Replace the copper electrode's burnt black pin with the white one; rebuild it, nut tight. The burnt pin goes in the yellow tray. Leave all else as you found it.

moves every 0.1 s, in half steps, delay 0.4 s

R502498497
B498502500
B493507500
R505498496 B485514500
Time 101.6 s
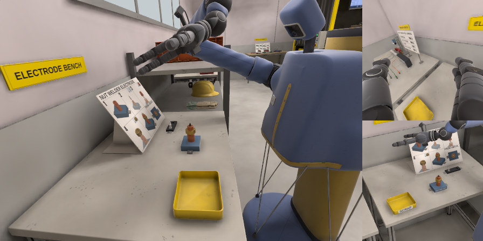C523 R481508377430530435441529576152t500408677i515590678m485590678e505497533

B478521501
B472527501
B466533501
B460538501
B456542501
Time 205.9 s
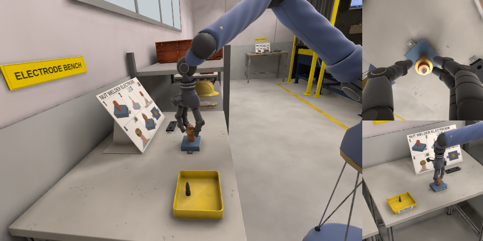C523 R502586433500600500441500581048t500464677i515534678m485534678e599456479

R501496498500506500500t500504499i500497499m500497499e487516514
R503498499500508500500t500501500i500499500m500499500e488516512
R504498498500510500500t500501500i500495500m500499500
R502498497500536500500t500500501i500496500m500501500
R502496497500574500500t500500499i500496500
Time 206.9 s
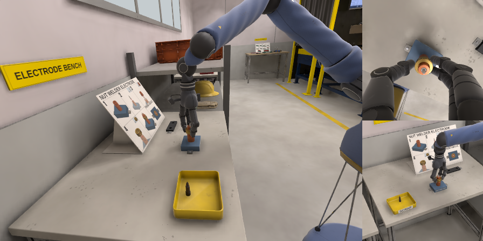C523 R502586433500600499481500598037t500470676i515527678m485531678e596461485

R504496498501600498500i500483495m500482495
R504496498501600498500
R504494498500598500500
R505494496500598500500e484532516
R505496496500598500500
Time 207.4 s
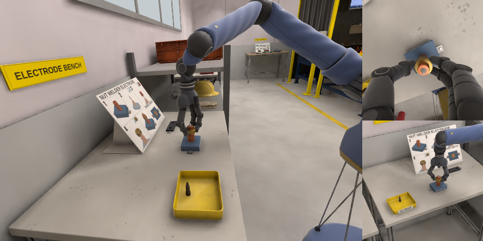C523 R501586434500600500571500570031t500473676i515525677m485528678e592470493

R503496495500598500500
R502494497498598499500e484530512
R502494497498598499500
R503494495500598500500
R500494496500596500500e485528505
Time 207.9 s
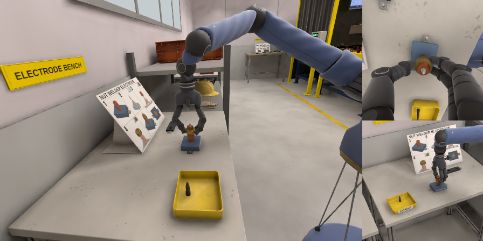C523 R501586434499600500599501483031t500473676i515525678m485528678e588478499

R500494496500594500500
R500494496500594500500
R500494496500594500500e488524505
R499494497500594500500
R499494497500590500500e494508499
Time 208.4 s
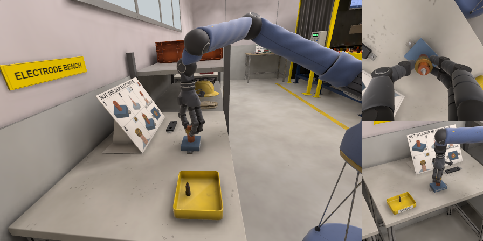C523 R502586434500600500545500411031t500473676i515525678m485528678e585485503

R499494497500586500500e497502498
R498494496500584500500e502490492
R497494498500584500500e501494494
R498494499500584500500
R497494501500584500500e495514504
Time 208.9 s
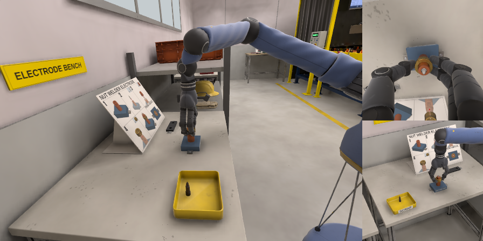C523 R502586434500600500460500408031t500473676i515525678m485528678e583490505

R497496501500584500500e503492495
R497494501502578501500
R499494502502548501500e498502499
hold
hold
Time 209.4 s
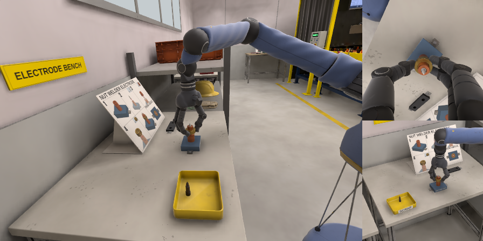C523 R502586433501600500406501465031t500473676i515525678m485528678e583491505

hold
R503496499500500500500
hold
hold
R503496499
hold
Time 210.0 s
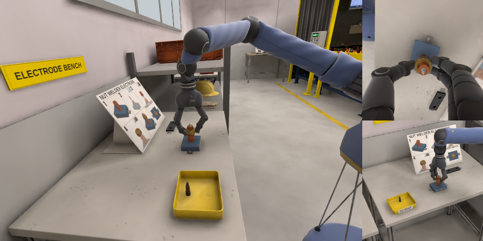C523 R502586433500600500400500494031t500473676i515525678m485528678e583489504

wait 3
R500496500500496500500t500516495i500489496m500487496e500496496
R499494502502494501500t500505499i500497499m500496499e502488492
R500494504502492501500t500499500i500501500m500501500e502490492
R499496502500484500500t500498500i500502500m500502500
R499496502500452500500t500497500i500503500m500503500
R499496502501418503500t500497500i500505500m500505500e506482490
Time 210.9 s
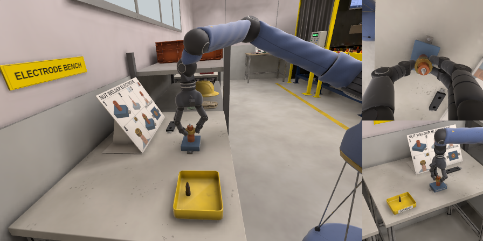C523 R502586433500600500400500492031t500472676i515525678m485528678e584489504

R501496498501404503500t500494500i500508500m500505500
R502496497500402500500i500506500e506478485
R502498497500402500500t500497500i500503500
R501498498500402500500e507476483
R501496498502402501500
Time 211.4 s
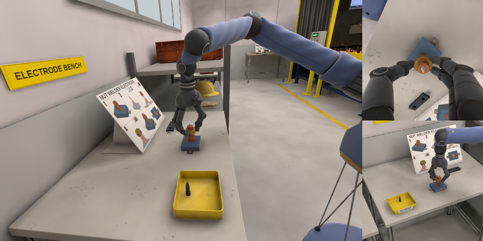C523 R502586434500600500414500450041t500468677i515530678m485532678e585485503

R502496497502402501500
R501498498499402502500e509476480
R499498497499404502500
R500496496500404500500
R500496496500400500500e509474473
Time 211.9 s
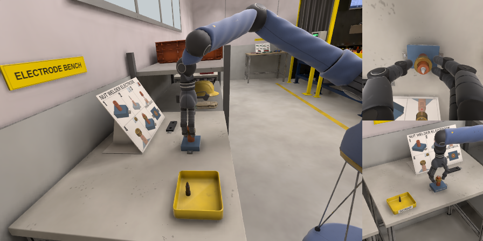C523 R502586434500600500491500400048t500464677i515535678m485535678e588477498

R501498498499400502500
R502496497501398503500
R502498497502398501500e510472467
R500496496500398500500
R502498497500398500500e513474466
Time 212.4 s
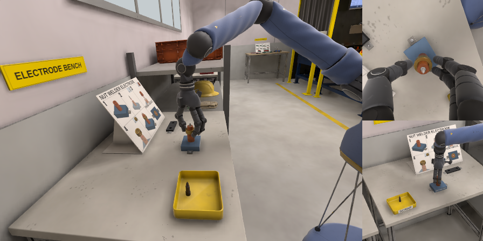C523 R501586434500600500575500434048t500464677i515535678m485535678e592469492

R501498498499398502500
R502496497499402502500
R504496498499406502500e505488480
R504498498500406500500e498500492
R504498498502406501500e495506501
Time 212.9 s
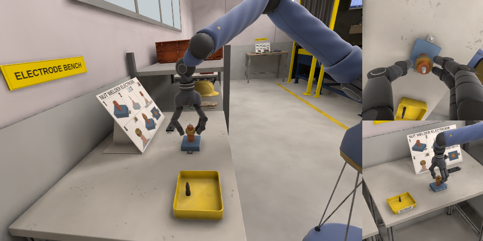C523 R501586433501600500596499526048t500464677i515535678m485535678e596461483

R501498498499406502500e495506501
R504496498500408500500e495504501
R504496498500408500500e495506501
R502496497500406500500e495506501
R501496498500406500500e495506501
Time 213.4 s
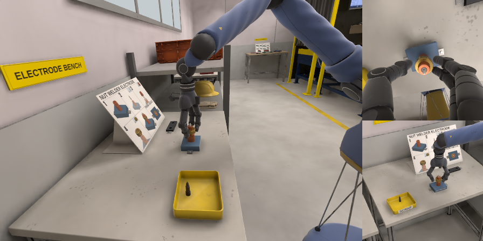C523 R502586433500600500538500593048t500464677i515535678m485535678e598457479

R503496499500422500500e495504501
R504498498500458500500
hold
hold
hold
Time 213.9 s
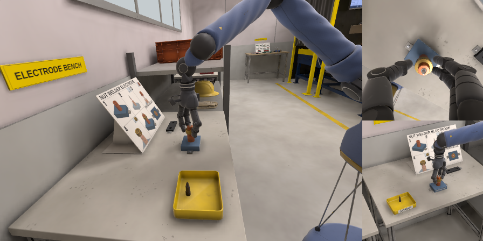C523 R502586433500600500452500588048t500464677i515535678m485535678e598457479

R501498498500504500500t500507500i500493500m500493500e492514509
R501498498500508500500t500506500i500496500m500496500e488518516
R503496499502508501500t500506499i500495499m500495499e487518518
R503496499502514501500t500503500i500497500m500497500e484524523
R501498498500548500500t500505500i500495500m500495500
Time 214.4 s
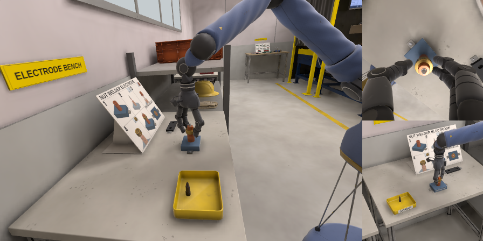C523 R502586433500600500443500582048t500464677i515535678m485535678e598457479

R501498498500586500500t500501500m500500501
R501498498500602500500t500499500i500495500m500501500
R501498498500604500500t500507498i500496499m500494498
R501496498500602500500t500516495i500489497m500487496
R501496498501600498500t500524491i500484494m500481494
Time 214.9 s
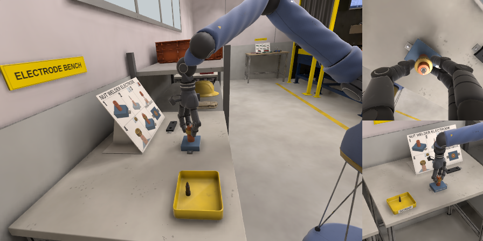C523 R502586433500600500469500595034t500471677i515527678m485529678e596462485

R503496499501600498500t500524491i500483494
R503496499500598500500i500483494m500482494
R503496499500598500500i500483494
R504494498500600500500e485532514
R504494498500600500500
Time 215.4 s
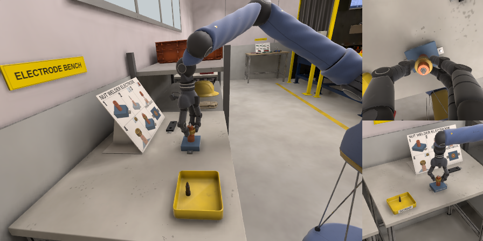C523 R501586433500600500562500579031t500473676i515526678m485527678e591471494

R504494498500598500500
R504496498500598500500e485528510
R504494498500596500500
R502494497498584499500e491516504
R502496497498564499500e502490489
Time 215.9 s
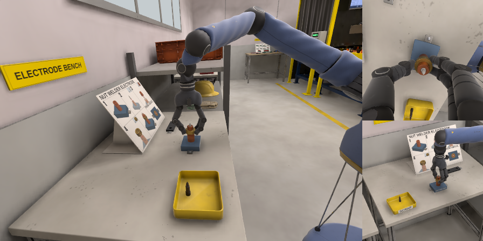C523 R501586434500600500600500495031t500473676i515525678m485527678e587480500

R502496497500548500500e509470477
R502496497500542500500e509470477
R500494496500540500500
R502494497500540500500
R502496497500542500500
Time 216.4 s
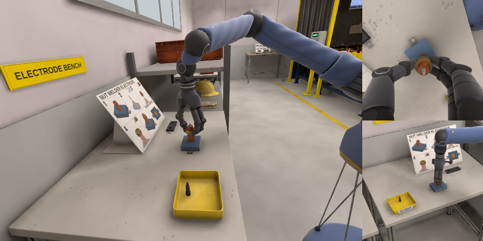C523 R501587434500600500568500427030t500473676i515525678m485527678e586483502

R500496496500542500500e494508499
R500494496500542500500e502490489
R500494496500542500500e502492492
R500496496500542500500
R500496496499542502500
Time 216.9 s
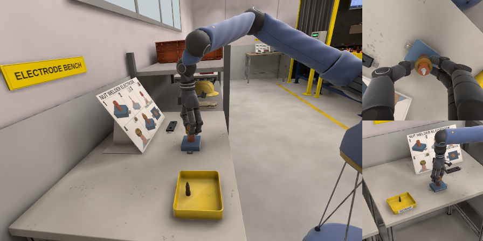C523 R502587434500600500534500406030t500473676i515525678m485527678e587480500

R500494496499542502500
R499494497500542500500e494508499
R499496497500538500500e499494490
R500496496500528500500e502490489
R501496498500492500500e495510501
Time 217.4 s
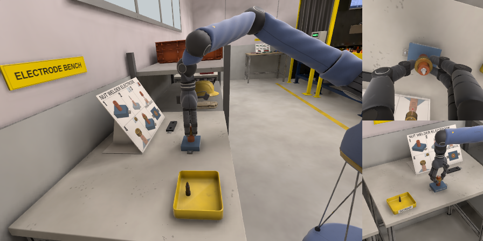C523 R502587434500600500495500400031t500473676i515525678m485527678e587480500

hold
hold
hold
hold
R501496498500500500500
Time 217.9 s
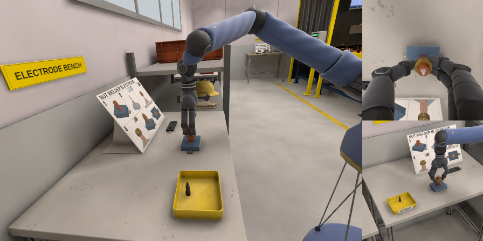C523 R502587434501600500480500402030t500473676i515524678m485528678e587480500

hold
hold
hold
R501496498500500500500
hold
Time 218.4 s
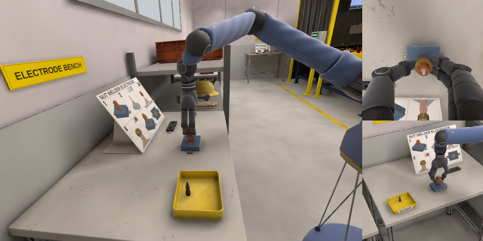C523 R502587434501600500479500402030t500473676i515524678m485528678e587480500

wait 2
Rt500520493i500487496m500484496
R498496499502500501500t500508497i500494498m500493498
Rt500499500i500501500m500501500
Rt500498500i500502500m500502500
R498496499500500500500t500497500i500503500m500503500
Rt500497500i500503500m500503500
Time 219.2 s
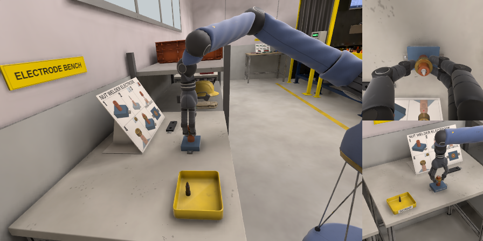C523 R502587434501600500478500402031t500473676i515524678m485528678e587480500

R501498498t500490500i500512500m500509500
Rt500489500i500515500m500509500
Ri500512500
Ri500504500
R502494497
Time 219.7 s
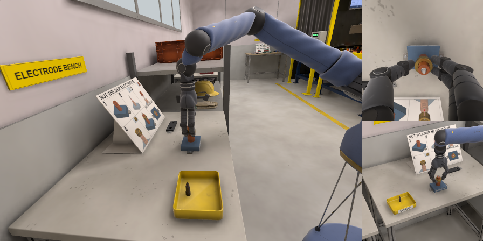C523 R502586434501600500477500403040t500469676i515529678m485532678e587480500

R502476497e509480489
R502456497499498502500t500496500i500503500m500504500e519458479
R504444498501492503500t500487500i500512500m500513500e523458481
R505444499501482505500t500479500i500520500m500521500e522468490
R503458499503460511500t500476500i500525500m500525500e525472501
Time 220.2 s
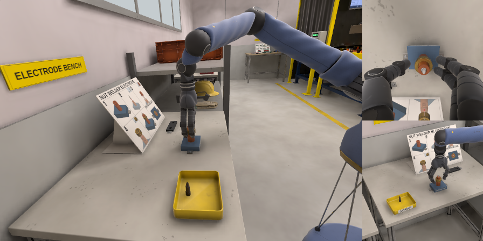C523 R502586434501600500478501403060t500458676i515541678m485540678e587480500

R503472499505442515500t500474500i500525500m500527500e527472509
R503478499506434517500t500473500i500522500m500527499e530472513
R504478498509432517500t500481501i500523499m500521499
R504478498512432516500t500489500m500513499e522490522
R502476497513434517500e516502532
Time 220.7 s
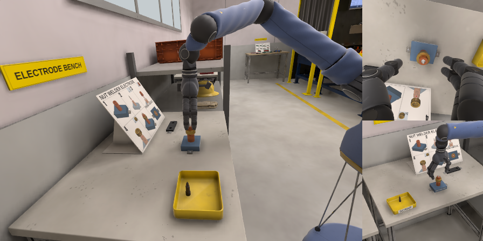C523 R502574434494600501500501400106t500435677i515563679m485564679e594469497

R501478498515434518500t500495499m500502500e520494525
R501478498518434517500t500497499e525486517
R502478497520436517500e514500524
R502480497522436518500e511504525
R500482500525436517500
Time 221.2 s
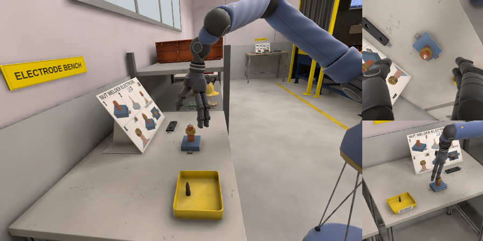C523 R502568434478598502560515421152t500411677i515591678m485590678e602463502

R501482498528438516500
R499480497529440517500e510506519
R499480497532440516500e507510525
R497482501533440515500e515494514
R498480499535442516500e521482503
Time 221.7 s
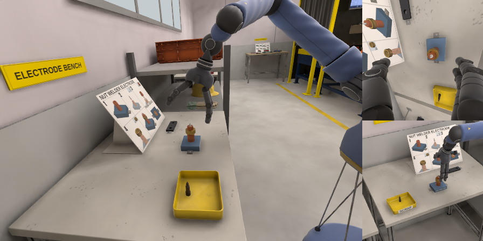C523 R501563434461592503589538476152t500408676i515591678m485591678e608460507

R500480496539444516500e522482499
R499482497539444516500e509500512
R498480499540446514500e500518528
R497482501543448513500e491532536
R496482500547448515500e496520523
